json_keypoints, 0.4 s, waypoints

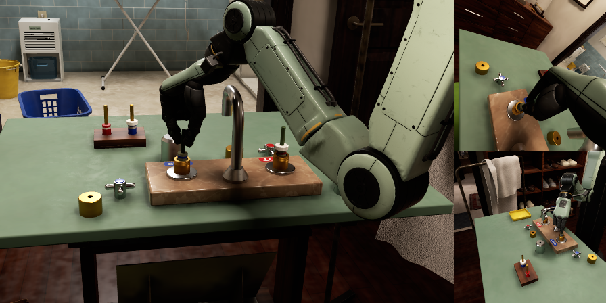R 547 90 912, -1 -1 -100, 93 38 -1, 0, tips 20 45 148, 22 68 150, 8 52 80, -13 49 71. Base. Camera -271 558 1278, 76 -53 -39, -56 -83 4
{"arm": {"points": [548.3, 91.6, 1031.5, 538.2, 86.7, 911.6, 556.7, 94.2, 911.5], "thumb": [19.8, 45.3, 148.2], "index": [21.7, 68.0, 149.7], "middle": [8.0, 52.5, 79.8], "ring": [-13.5, 49.3, 71.5]}, "base": [0.0, 0.0, 0.000]}

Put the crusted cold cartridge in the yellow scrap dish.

{"arm": {"points": [548.9, 90.6, 1061.2, 538.8, 85.6, 941.3, 557.4, 93.2, 941.1], "thumb": [20.8, 54.1, 145.5], "index": [22.8, 59.1, 146.7], "middle": [8.1, 53.4, 75.8], "ring": [-13.5, 50.3, 68.5]}, "base": [-0.1, 0.0, -0.001]}
